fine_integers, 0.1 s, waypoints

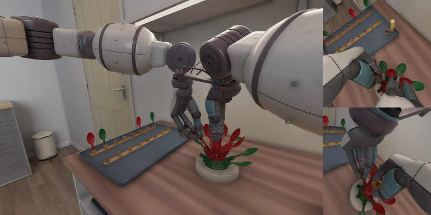R 784 51 129, 0 0 -100, 92 39 0, 20, tips 20 36 153, 33 77 154, 8 76 154. L 777 116 112, 7 -51 -86, -9 -86 51, 0, tips 23 -51 152, 35 -67 155, 9 -64 154. Base. Camera 348 -146 323, 70 68 -23, 68 -73 -7
78394,5132,12921,17314,26180,-1,1959,2035,3643,15339,3293,7660,15371,787,7624,15360,77749,11551,11182,26011,-955,1261,0,2261,-5133,15218,3466,-6738,15481,942,-6420,15426,0,0,0

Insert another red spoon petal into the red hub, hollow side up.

78397,5379,12646,17304,26218,0,1888,2186,3758,15335,3329,7674,15387,801,7668,15378,77687,11485,10886,25927,-966,1291,0,2230,-5118,15199,3435,-6601,15356,836,-6336,15367,24,-8,11
